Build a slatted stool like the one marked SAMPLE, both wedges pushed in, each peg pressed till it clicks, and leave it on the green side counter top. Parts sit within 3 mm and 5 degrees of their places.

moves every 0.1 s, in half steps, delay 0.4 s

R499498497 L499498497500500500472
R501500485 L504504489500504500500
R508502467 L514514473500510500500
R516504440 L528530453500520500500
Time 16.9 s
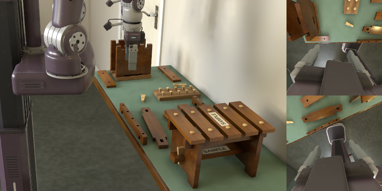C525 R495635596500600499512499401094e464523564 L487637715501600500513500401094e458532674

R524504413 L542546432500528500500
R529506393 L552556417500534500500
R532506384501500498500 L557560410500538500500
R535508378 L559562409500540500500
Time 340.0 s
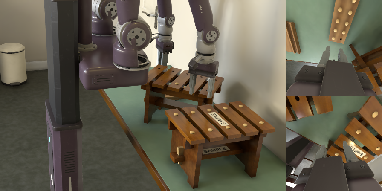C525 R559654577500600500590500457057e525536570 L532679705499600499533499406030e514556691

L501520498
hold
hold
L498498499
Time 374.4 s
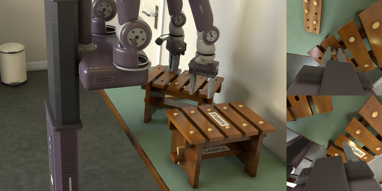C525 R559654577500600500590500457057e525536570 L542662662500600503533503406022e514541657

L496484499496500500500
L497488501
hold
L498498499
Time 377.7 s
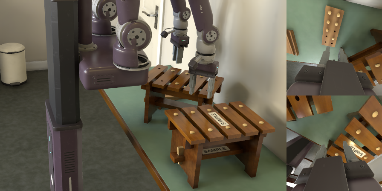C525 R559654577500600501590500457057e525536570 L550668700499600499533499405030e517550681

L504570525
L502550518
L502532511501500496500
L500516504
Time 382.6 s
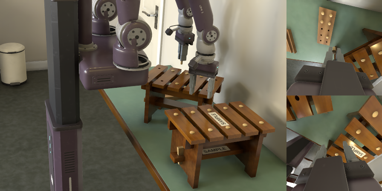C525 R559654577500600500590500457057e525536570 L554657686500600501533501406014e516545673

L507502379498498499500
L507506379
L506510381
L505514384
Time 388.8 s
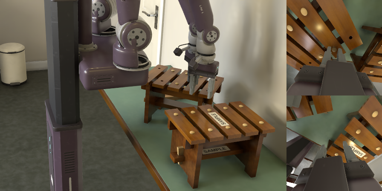C525 R559654577500600500590500457057e525536570 L558659618501600499533499405022e518546633

hold
hold
hold
hold
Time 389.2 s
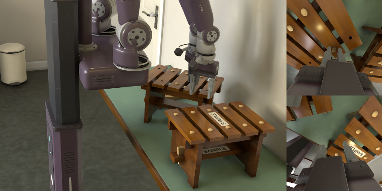C525 R559654577500600500590500457057e525536570 L558659618500600500533500405022e518546633

L497504501
L497512501
L497516501
L496518500
L496522500
L496526500
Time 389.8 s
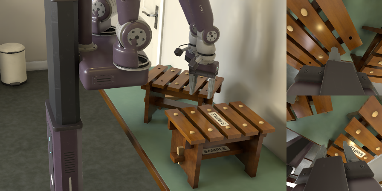C525 R559654577500600500590500457057e525536570 L558659618500600500533500405000e518547633

L497522501
hold
hold
hold
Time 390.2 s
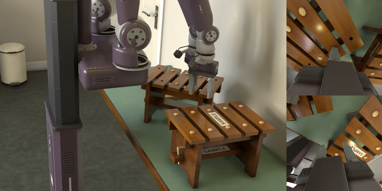C525 R559654577500600500590500457057e525536570 L558661618501600500533500406000e519548632

L497496503
L497480509
L500472528
L500474551
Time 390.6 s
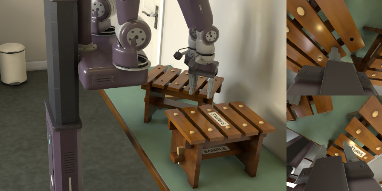C525 R559654577500600500590500457057e525536570 L558663618501600500533500406000e520549632

L504484581
L506494605500500500530
L508498616
L507498618
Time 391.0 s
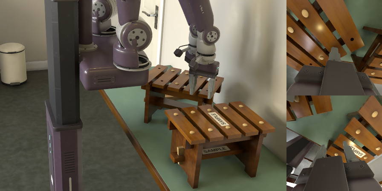C525 R559655577500600501590500457057e525536570 L558660621500600500533500405000e518546634

L505500619
L505502619
L507510618
L509524614
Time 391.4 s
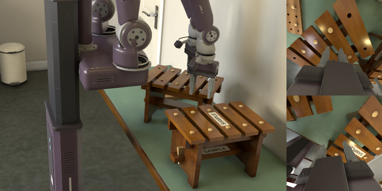C525 R559654577500600501590500457057e525536570 L560658641501600499533499405030e519544646

L508546605
L506566594
L504584581502500501500
L504594570
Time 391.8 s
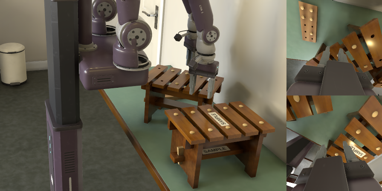C525 R559654577500600501590500457057e525536570 L562659666500600499533499405030e520546661

L502598563
L502596558
L503584550
L502566541
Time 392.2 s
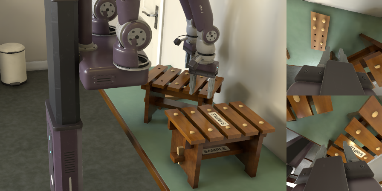C525 R559654577500600501590500457057e525536570 L564672687500600499533499405030e526558674

L502548529501500496500
L502532518
L499516508
hold
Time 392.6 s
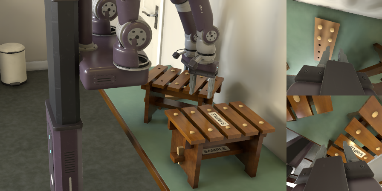C525 R559654577500600500590500457057e525536570 L565692700499600499533499405030e530577684

hold
hold
L500498500
hold
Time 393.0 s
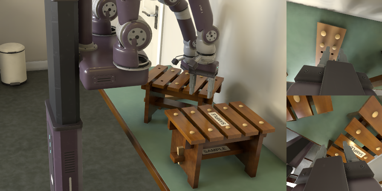C525 R559654577500600500590500457057e525536570 L565700704500600499533499405030e531585687

hold
hold
hold
hold
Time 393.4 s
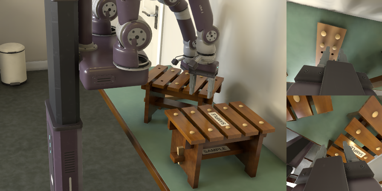C525 R559654577500600500590500457057e525536570 L565700704501600500533499405030e531585687

hold
L499508497501498498500
L501516498
L501520498503500499500
L501520498
L499518497
L498512499
L500504500
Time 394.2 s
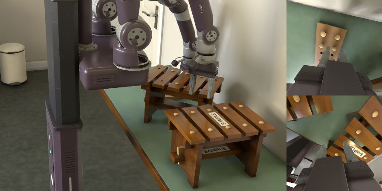C525 R559654577500600500590500457057e525536570 L566702704501600500533499406030e531587687

L498500499
hold
hold
L498498499500500500470
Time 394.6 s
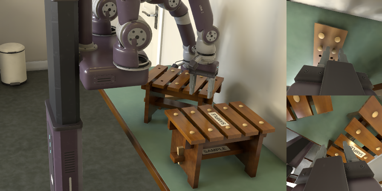C525 R559654577500600500590500457057e525536570 L566706704501600501533500406030e531590687

hold
hold
hold
hold
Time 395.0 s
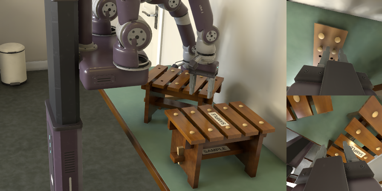C525 R559654577500600500590500457057e525536570 L566706704501600501533500406030e531590687

L498490499
L498482499
L500474500
L498470499
L498468499
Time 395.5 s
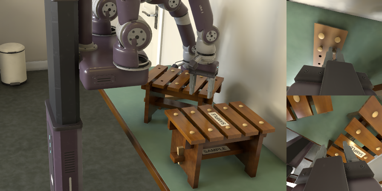C525 R559654577500600500590500457057e525536570 L566706704501600501533500406014e531590687

L498470499
L498480499
hold
hold
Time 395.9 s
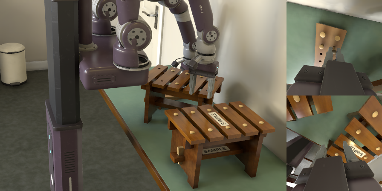C525 R559654577500600500590500457057e525536570 L566702704502600501533500406014e531586686

hold
L495480490
L490458481499500502500
L481434470
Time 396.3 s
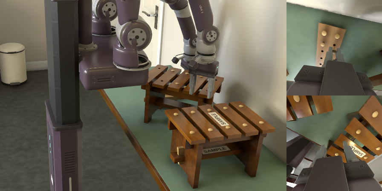C525 R559654577500600500590500457057e525536570 L566698704501600501533500406014e530582686

L478414462
L474398454
L474390450
L472390449
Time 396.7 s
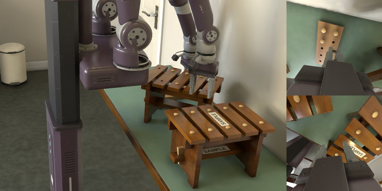C525 R559654577500600500590500457057e525536570 L565692702501600501533500406014e530578685

L469392446
L463404433
L455420419
L450446405
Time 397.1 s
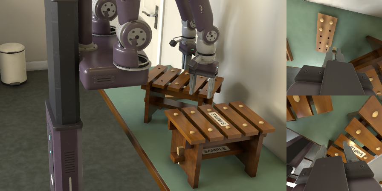C525 R559654577500600500590500457057e525536570 L560670692502600501533501406014e524558678

L445470394
L442490391
L440502390
L440510392
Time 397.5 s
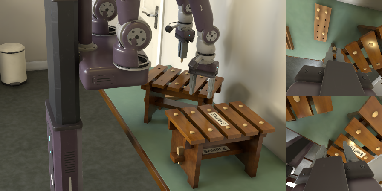C525 R559654577500600500590500457057e525536570 L552652677501600501533501406014e512540667

L443514396
L449514408
L458514425
L469512446500500500500
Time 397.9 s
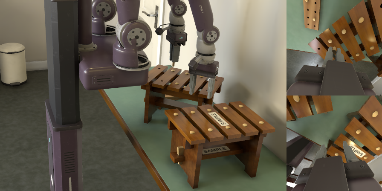C525 R559654577500600500590500457057e525536570 L540650653501600501533501406014e505533654

L481508465
L490502481500500500500
hold
L498500499
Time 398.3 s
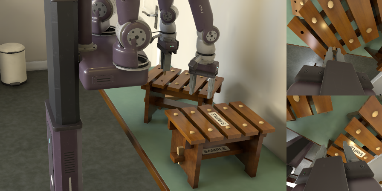C525 R559654577500600500590500457057e525536570 L530654635501600501533501406014e501533643

hold
hold
hold
hold
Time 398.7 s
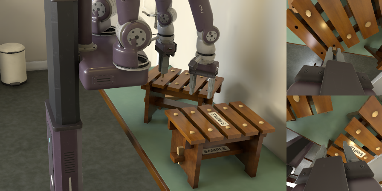C525 R559654577500600500590500457057e525536570 L528654632501600502533501406014e501533640

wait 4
L497500501
L497504501
L497508501
L497510501
L499510502
L499508502
L497508501
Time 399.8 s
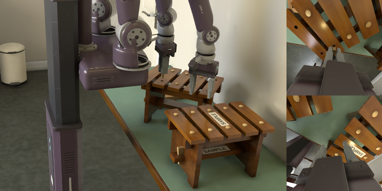C525 R559654577500600500590500457057e525536570 L528655632501600502533501406014e501534640

L498510499
L498510499
L497510501
L497508501
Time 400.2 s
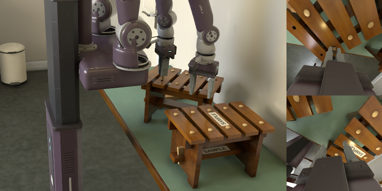C525 R559654577500600500590500457057e525536570 L528657632501600502533502406014e503535639

L500508500
L500510500
L498510499
L498510499
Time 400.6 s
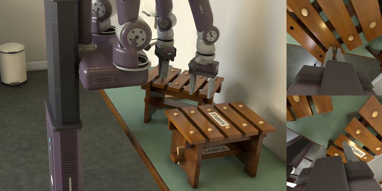C525 R559654577500600500590500457057e525536570 L528660632501600502533502406014e505537639

hold
hold
hold
L498498499
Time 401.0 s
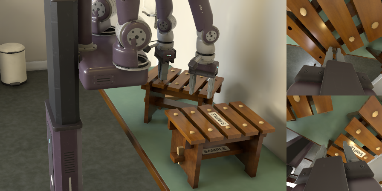C525 R559654577500600500590500457057e525536570 L528662632501600502533502406014e506539638

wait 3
L498498499500500500510
L498498499500500500508
hold
hold
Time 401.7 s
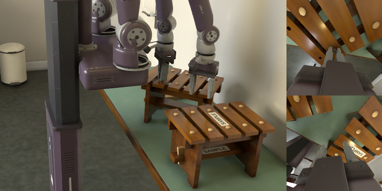C525 R559654577500600500590500457057e525536570 L528662632501600502533502406014e506539638

L497498501
L497492501498500499500
L499486502496500499500
L499484502496500499500
L498486499
